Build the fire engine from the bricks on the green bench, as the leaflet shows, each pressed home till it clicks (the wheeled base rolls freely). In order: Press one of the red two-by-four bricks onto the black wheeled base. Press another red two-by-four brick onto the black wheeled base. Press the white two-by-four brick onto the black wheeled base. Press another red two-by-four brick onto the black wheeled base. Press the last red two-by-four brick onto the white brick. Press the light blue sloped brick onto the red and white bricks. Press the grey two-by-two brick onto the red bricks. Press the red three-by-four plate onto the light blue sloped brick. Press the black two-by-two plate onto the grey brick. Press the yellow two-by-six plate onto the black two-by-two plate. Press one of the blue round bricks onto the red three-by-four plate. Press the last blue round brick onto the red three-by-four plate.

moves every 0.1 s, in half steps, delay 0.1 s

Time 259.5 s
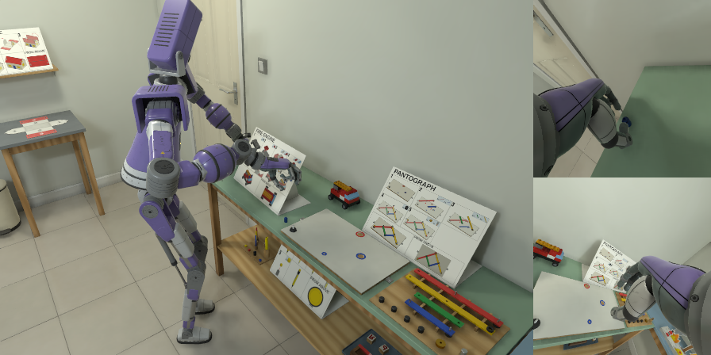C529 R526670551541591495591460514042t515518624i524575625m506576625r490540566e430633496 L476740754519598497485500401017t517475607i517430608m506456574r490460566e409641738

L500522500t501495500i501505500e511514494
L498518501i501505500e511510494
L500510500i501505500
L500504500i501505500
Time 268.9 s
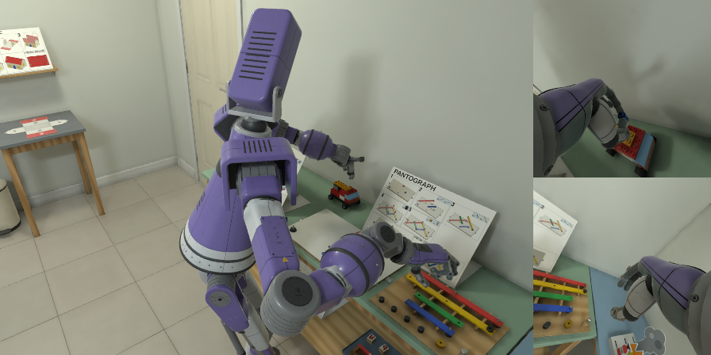C529 R614670432541591495591460514042t515518624i524575625m506576625r490540566e519633377 L604712634524597508480513403004t518467607i519442608m506455563r490457556e516644612

L522550502484500508500
L513536502489500506500e526508484
L505518502
hold
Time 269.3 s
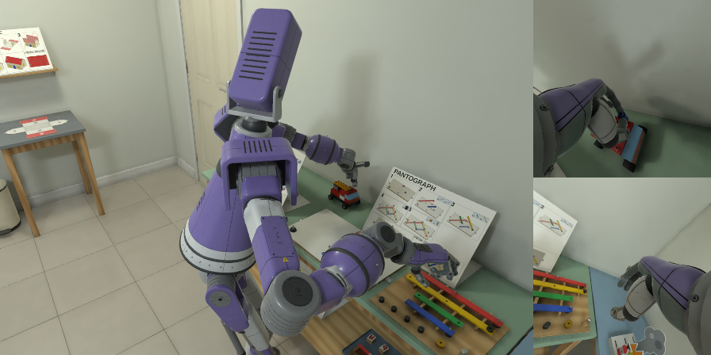C529 R614670432541591495591460514042t515518624i524575625m506576625r490540566e519633377 L608720634520598500480504402004t518467607i519442608m506455563r490457556e522647609

hold
hold
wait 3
L498508501
L498518501
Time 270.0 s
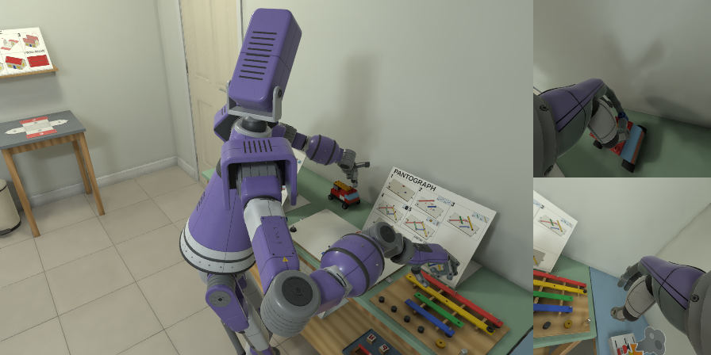C529 R614670432541591495591460514042t515518624i524575625m506576625r490540566e519633377 L607720634520598500480504402004t518467607i519442608m506455563r490457556e522647608

L500522500
L501518497
L499512498
L500508500
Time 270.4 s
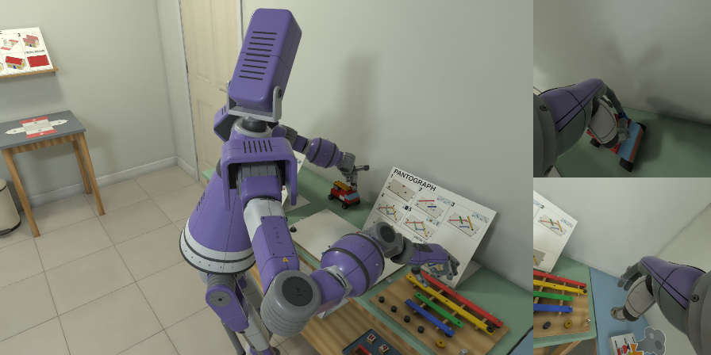C529 R614670432541591495591460514042t515518624i524575625m506576625r490540566e519633377 L607724634520598500480504402004t518467607i519442608m506455563r490457556e523649607

L503504501500498500500
L503502501500496500500
L500502500
L497502499500500500500
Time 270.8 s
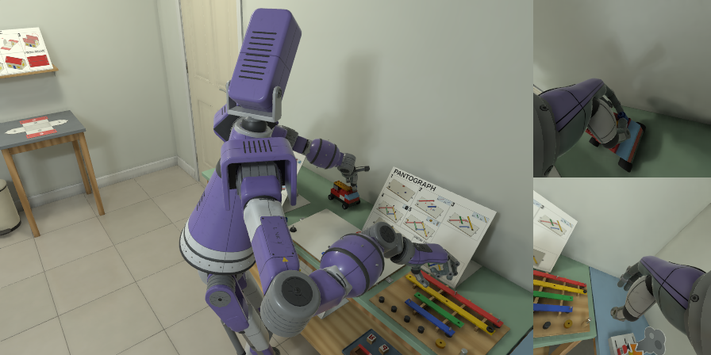C529 R614670432541591495591460514042t515518624i524575625m506576625r490540566e519633377 L607725634520598500482504402004t518467606i519442608m506455563r490457556e523649606

L498502501500506500500
L501502502500510500500
hold
L499502498500500500500
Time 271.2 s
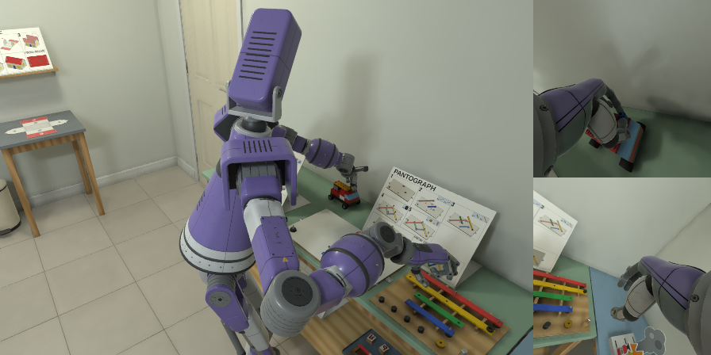C529 R614670432541591495591460514042t515518624i524575625m506576625r490540566e519633377 L607725634520598500477504403004t518467606i519442608m506455563r490457556e522649607

L499502498500496500500
L500502500500496500500
hold
hold
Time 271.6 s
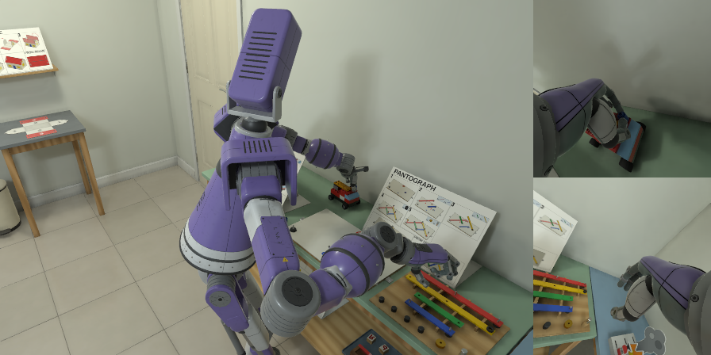C529 R614670432541591495591460514042t515518624i524575625m506576625r490540566e519633377 L607725634520598500479504402004t518467606i519442608m506455563r490457556e523649607

hold
hold
hold
L500496500t501496498i500508495
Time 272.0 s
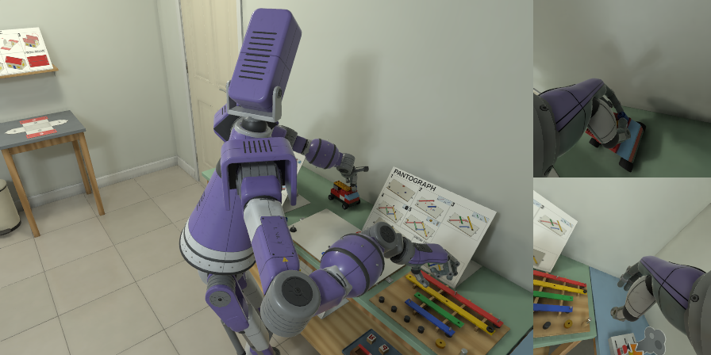C529 R614670432541591495591460514042t515518624i524575625m506576625r490540566e519633377 L607725634520598500479504402004t518467606i519442608m506455563r490457556e523649607

L500492500
L501492502
L504496503
L503502501
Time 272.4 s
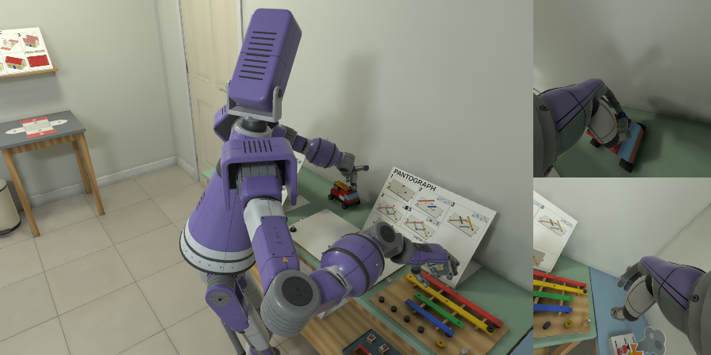C529 R614670432541591495591460514042t515518624i524575625m506576625r490540566e519633377 L607724634520598500479504402004t519467607i518442608m506455563r490457556e522649607

hold
L500504500
L500506500
L501506502500498500500
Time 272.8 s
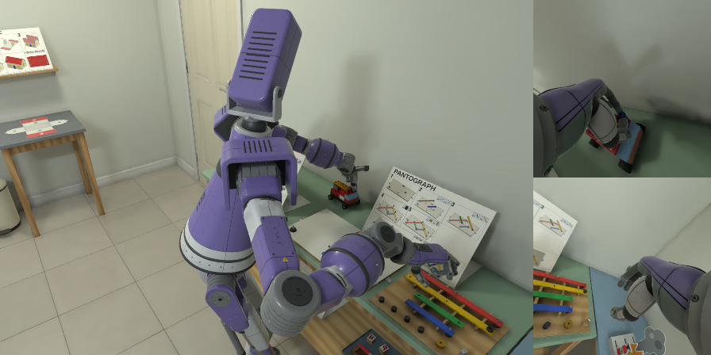C529 R614670432541591495591460514042t515518624i524575625m506576625r490540566e519633377 L608724634520598500479504402004t519467607i518442608m506455563r490457556e523649607

L501504502500494500500
L499504498
L498504496500500500500
L499504498501506502500
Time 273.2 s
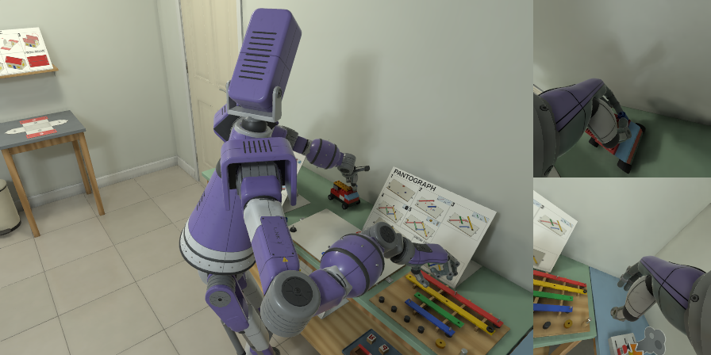C529 R614670432541591495591460514042t515518624i524575625m506576625r490540566e519633377 L608725634520598500482504402004t519467606i518442608m506455563r490457556e523649606

L501504502501510502500
L500504500
L497504499
L497504499498498501500
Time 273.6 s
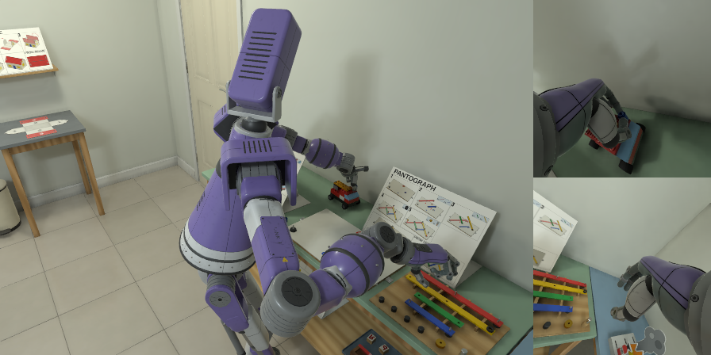C529 R614670432541591495591460514042t515518624i524575625m506576625r490540566e519633377 L608725634520598500477505403004t519467606i518442608m506455563r490457556e523649607

L498504501498496501500
L500504500500496500500
hold
hold
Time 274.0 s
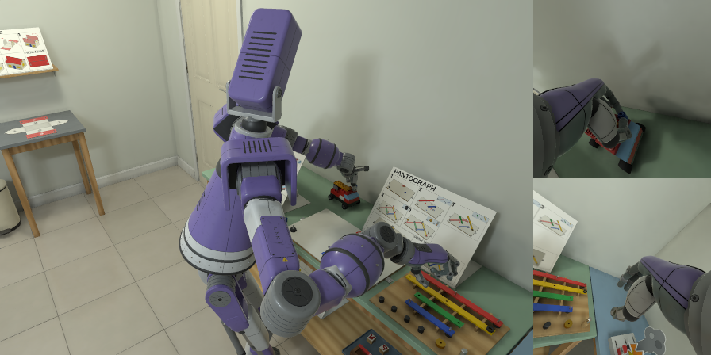C529 R614670432541591495591460514042t515518624i524575625m506576625r490540566e519633377 L608725634520598500479504402004t519467606i518442608m506455563r490457556e523649606

hold
hold
L500500500
L500494500t499496498i502508496
L499494498
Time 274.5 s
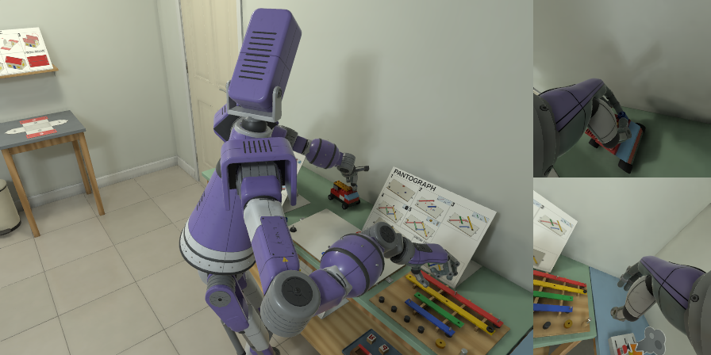C529 R614670432541591495591460514042t515518624i524575625m506576625r490540566e519633377 L608724634520598500479504402004t519467607i518442608m506455563r490457556e523649607

L497498499500502500500
L497502499
hold
L499504498
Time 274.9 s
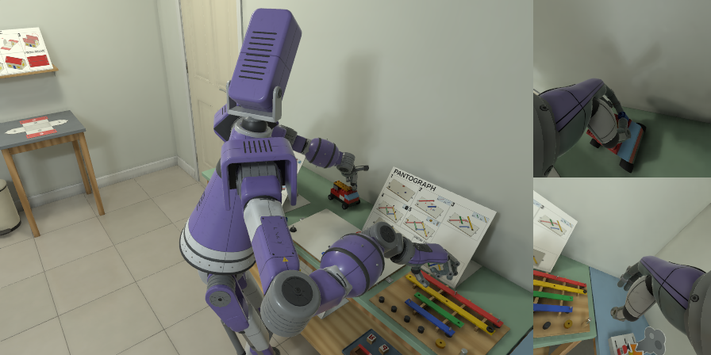C529 R614670432541591495591460514042t515518624i524575625m506576625r490540566e519633377 L607724634520598500479504402004t518467606i519442608m506455563r490457556e522649607

L500506500
L501506502500496500500
L503504501500494500500
L499504498
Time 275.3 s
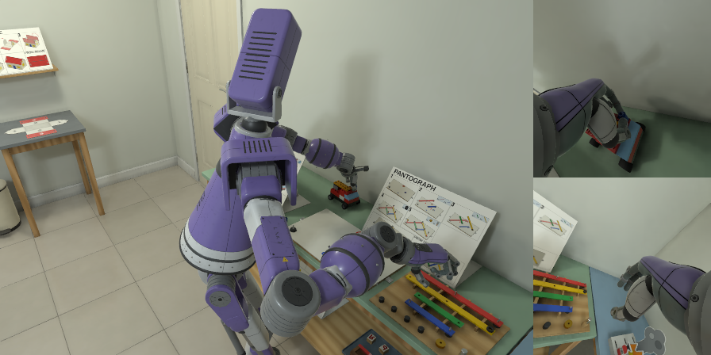C529 R614670432541591495591460514042t515518624i524575625m506576625r490540566e519633377 L607724634520598500480504402004t518467606i519442608m506455563r490457556e523649606

L496504497
L497504499500506500500
L501504502500512500500
L498504501
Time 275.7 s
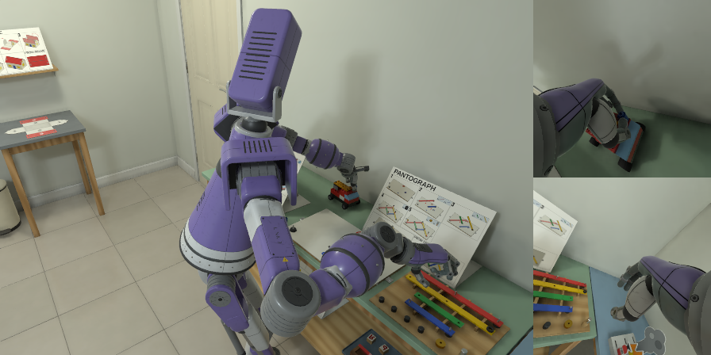C529 R614670432541591495591460514042t515518624i524575625m506576625r490540566e519633377 L607725634520598500478504402004t518467606i519442608m506455563r490457556e522649607

hold
L499504498500496500500
L500504500501494502500
hold
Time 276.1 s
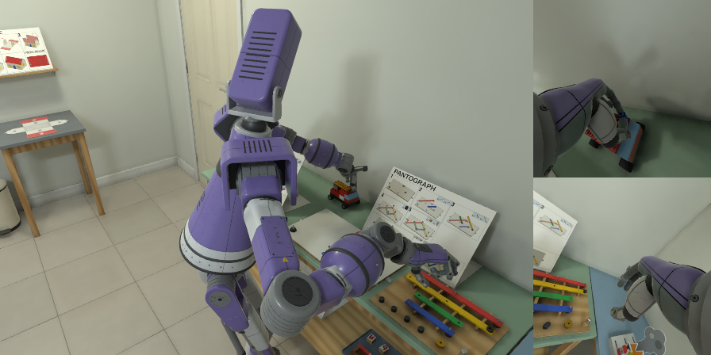C529 R614670432541591495591460514042t515518624i524575625m506576625r490540566e519633377 L607725634520598500478504403004t518467606i519442608m506455563r490457556e522649607

hold
hold
hold
hold
